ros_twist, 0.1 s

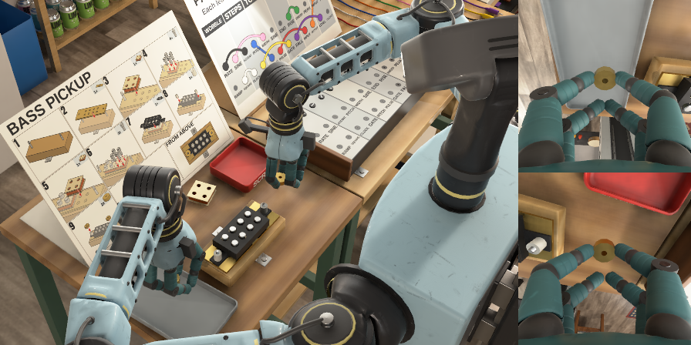R 396 -157 61, -8 -2 -100, 28 -96 0, 21, tips 18 -19 131, 19 18 131, -19 8 128, -19 -9 128. L 402 148 66, -12 -2 -99, 12 -99 1, 20, tips 19 18 131, 19 -18 131, -19 -7 128, -19 7 128. Base. Camera -73 584 1016, 40 -55 -73, -80 -60 1

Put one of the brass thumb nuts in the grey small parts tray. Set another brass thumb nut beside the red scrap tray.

right_twist: {linear: {x: 0.000, y: 0.000, z: -0.094}, angular: {x: 0.00, y: 0.00, z: 0.00}}
right_gripper: {position: 0.005}
right_thumb: {thumb_x: -0.005, thumb_y: 0.011, thumb_z: -0.011}
right_index: {index_x: 0.000, index_y: -0.011, index_z: -0.011}
right_middle: {middle_x: 0.000, middle_y: -0.025, middle_z: -0.017}
right_ring: {ring_x: 0.000, ring_y: 0.017, ring_z: -0.011}
left_twist: {linear: {x: 0.002, y: 0.008, z: -0.092}, angular: {x: 0.00, y: 0.00, z: 0.00}}
left_gripper: {position: 0.005}
left_thumb: {thumb_x: 0.000, thumb_y: -0.021, thumb_z: -0.011}
left_index: {index_x: 0.000, index_y: 0.021, index_z: -0.010}
left_middle: {middle_x: 0.000, middle_y: 0.018, middle_z: -0.012}
left_ring: {ring_x: 0.000, ring_y: -0.016, ring_z: -0.012}
cmd_vel: {linear: {x: 0.000, y: 0.000}, angular: {z: 0.00}}
